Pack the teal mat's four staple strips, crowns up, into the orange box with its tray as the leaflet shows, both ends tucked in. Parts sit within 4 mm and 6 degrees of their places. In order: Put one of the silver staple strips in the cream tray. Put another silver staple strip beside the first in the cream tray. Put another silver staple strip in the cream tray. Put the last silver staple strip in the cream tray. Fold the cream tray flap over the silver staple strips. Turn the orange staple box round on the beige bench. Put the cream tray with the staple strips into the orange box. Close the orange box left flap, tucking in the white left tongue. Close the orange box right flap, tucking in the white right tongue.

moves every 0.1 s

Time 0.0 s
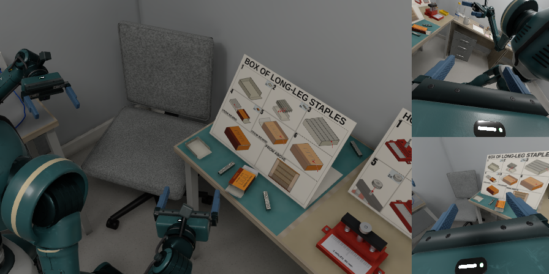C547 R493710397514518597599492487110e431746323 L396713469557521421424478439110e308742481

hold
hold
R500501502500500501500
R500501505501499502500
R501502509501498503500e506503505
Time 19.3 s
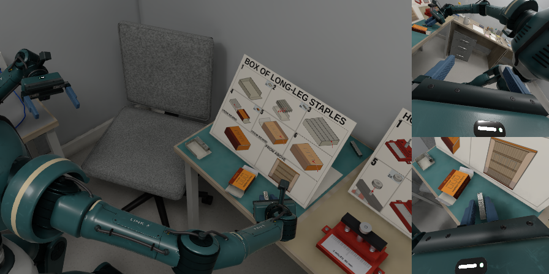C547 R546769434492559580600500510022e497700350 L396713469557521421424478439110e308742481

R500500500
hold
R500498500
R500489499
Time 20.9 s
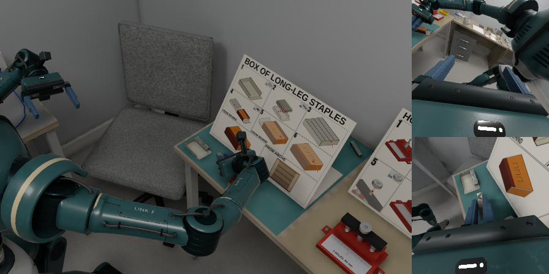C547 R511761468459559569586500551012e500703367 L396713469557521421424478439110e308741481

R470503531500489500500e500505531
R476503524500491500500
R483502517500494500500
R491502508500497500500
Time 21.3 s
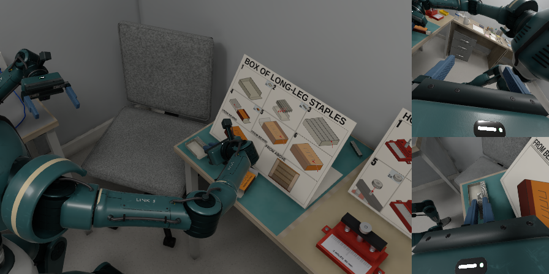C547 R500762479450560563578500562012e499706378 L396713469557521421424478439110e308742481

hold
hold
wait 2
R505500499500501500500
R510500497500502500500
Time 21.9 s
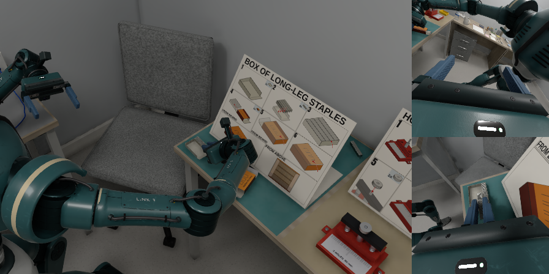C547 R500762480450560563578500563012e499706379 L396713469557521421424478439110e308742481

R511500496
R509500496500501500500
R505500498500501500500
hold
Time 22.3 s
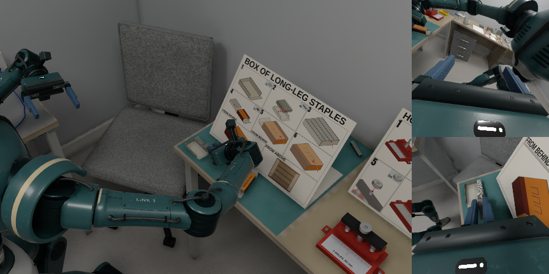C547 R504762478451559564579500561012e499706379 L396713469557521421424478439110e308742481

hold
hold
hold
R494500503
R488500506500499500500
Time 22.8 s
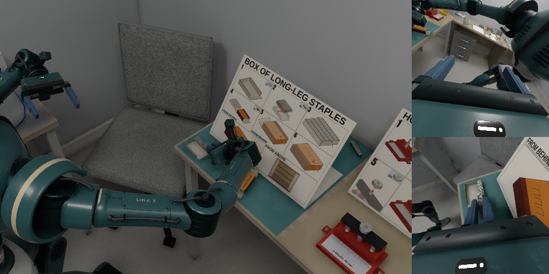C547 R502762479451559564579500561012e499706379 L396713469557521421424478439110e308742481

R486499507500498500500
R489499506500498500500
R493500504
hold
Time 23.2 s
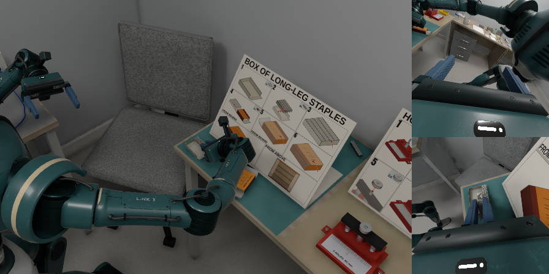C547 R498762481450560563578500563012e499706380 L396713469557521421424478439110e308742481

hold
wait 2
R492500507
R485501515
R485505515
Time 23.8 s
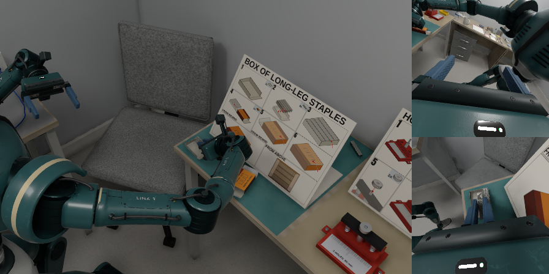C547 R495762484450560563578500563012e499707382 L396713469557521421424478439110e308742481

R491510510
R496511505
R499508504
R501503504
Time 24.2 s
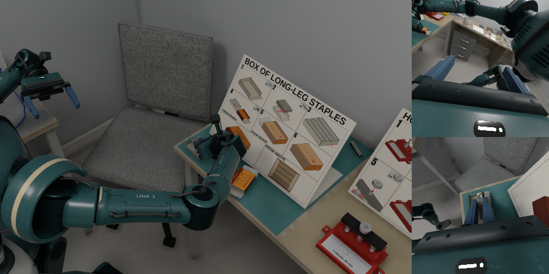C547 R492766487449559563578500563012e497709385 L396713469557521421424478439110e308742481

R501501505
hold
R500501501500500500510
R501501500500500500504
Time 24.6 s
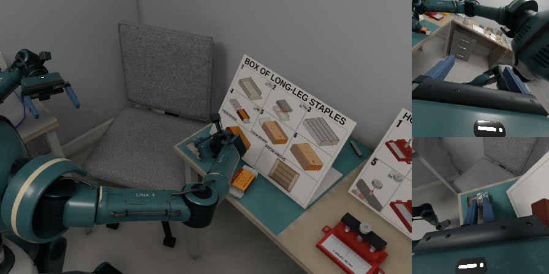C547 R493766488449559563578500563017e497709386 L396713469557521421424478439110e308742481

hold
R500500500
hold
hold
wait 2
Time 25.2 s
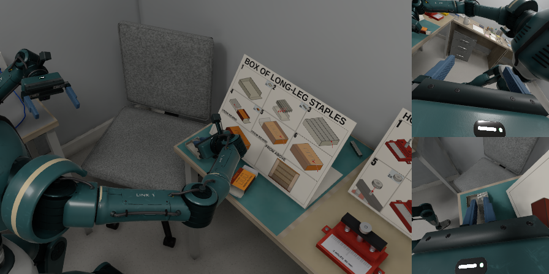C547 R493766488449559562578500563016e497709386 L396713469557521421424478439110e308742481

R500487498500501500505
R501475494499503500509
R505471482497508500500
R508475470495513500500
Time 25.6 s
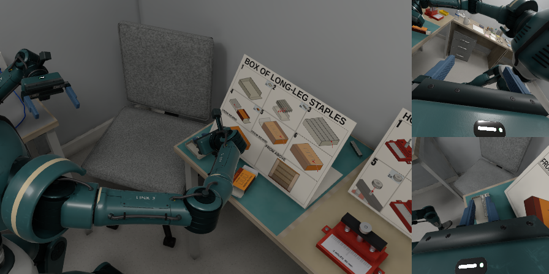C547 R494757483455562565583502556025e499704380 L396713469557521421424478439110e308742481

R510479462494516500500
R510483461493516501504
R510484460493517501500
R510485460493517500500
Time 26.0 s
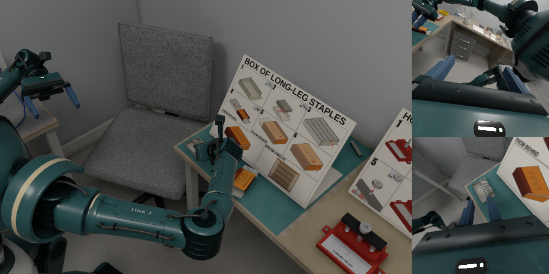C547 R498750468470567567593506536029e500694359 L396713469557521421424478439110e308742481

R510485459493517500500
R511485459493517501503
R511484459493517501500
R510484460493517501500
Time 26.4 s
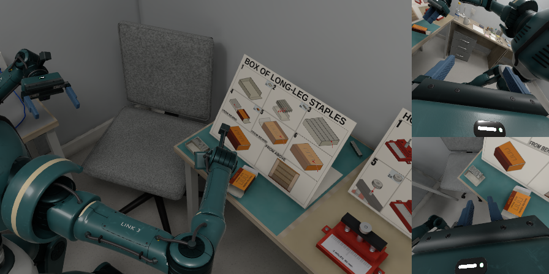C547 R504742448489575565599508507032e495689341 L396713469557521421424478439110e308742481

R510485459493517501500
R510485458493517500504
R510485458493517500500e481497470
R510485459492517501500e481500473
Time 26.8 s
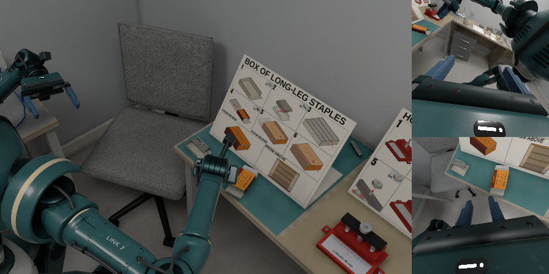C547 R508736430505581558598508480036e487686327 L396713469557521421424478439110e308742481

R510485459492517501500
R509485458493516500504
R509484457493517500500
R509485458493517501500
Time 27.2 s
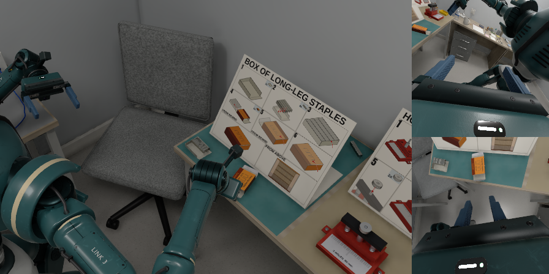C547 R512730414517586548591505459040e478685317 L396713469557521421424478439110e308742481

R509486461493516501500
R508487465494514500500e485500487
R505491476496509500500
R503495486497505500503
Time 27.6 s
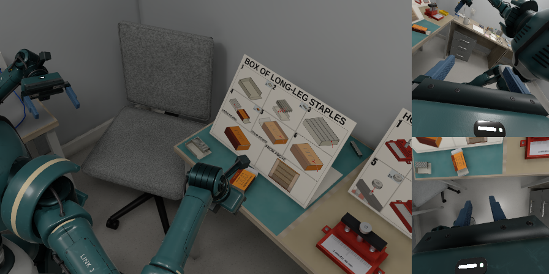C547 R516724399525590536580501441040e471685311 L396713469557521421424478439110e308742481

R502497491498504500500
R502497492498503500500
R501498495499502500500
hold
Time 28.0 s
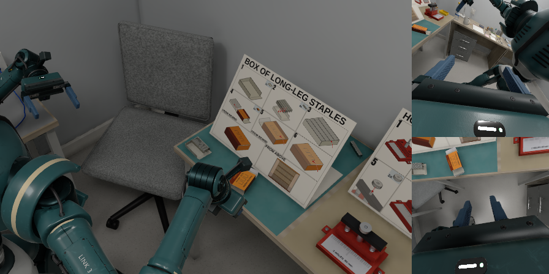C547 R517723396527590533578500437043e470684310 L396713469557521421424478439110e308742481

hold
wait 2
R500499500 L500498500
R500494500e500495500 L500494500e500493500
R500487500e500487500 L500487500e500486499
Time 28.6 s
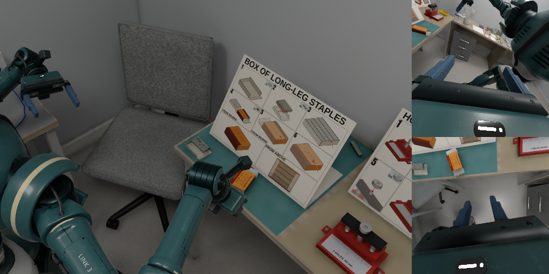C547 R517721396527591533578500437043e470684310 L396711469557521421424478439110e308741481

R500480500e500480500 L500481500e500480499
R500475500e501478500 L500476500e500477501
R500472500e501478501 L500472500e501476503
R500476500e501479501 L500475500e501478502
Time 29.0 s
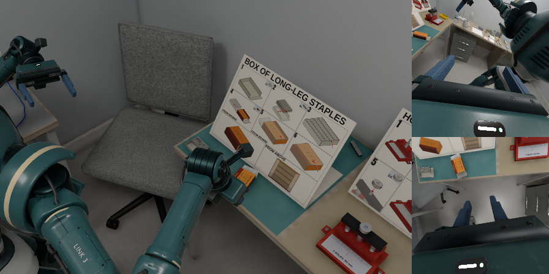C547 R517710396527590533578500437043e470675310 L396700469557521421424478439110e308731482

R500479500e500480500 L500479500e500480500
R500480500e500480500 L500481500e500480499
R500480500e500479500 L500480500e500480499
R500481500e500479500 L500480500e500480499
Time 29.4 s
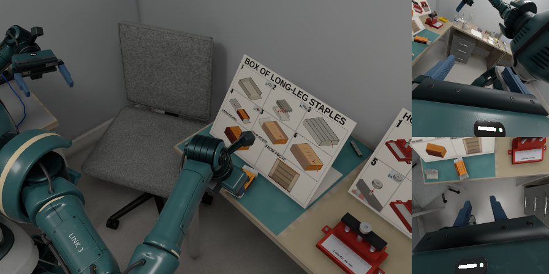C547 R517702396527591533578500437043e470666311 L396691469557521421424478439110e309722482

R500480500e500479500 L500480500e499479500
R500480500e500479500 L500480500e499479500
R500479500e500479500 L500479500e500479500
R500479500e500479500 L500479500e500479500
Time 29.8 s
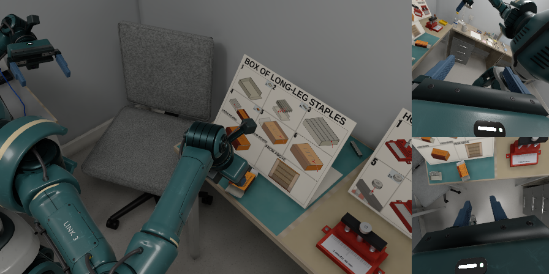C547 R517693396527591533578500437043e470657311 L396682469557521421424478439110e308713482

R500483500e499479500 L500483500e499481498
R500489500e499483499 L500489500e498485497
hold
hold
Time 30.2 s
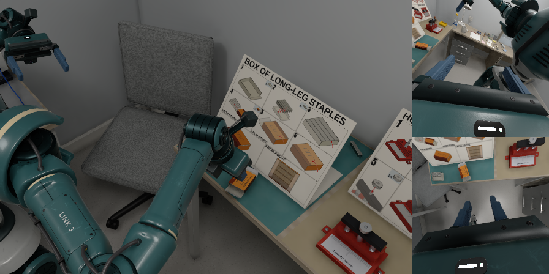C547 R517689396527591533578500437043e470650310 L396679469557521421424478439110e308707481

hold
hold
hold
hold
B500498501
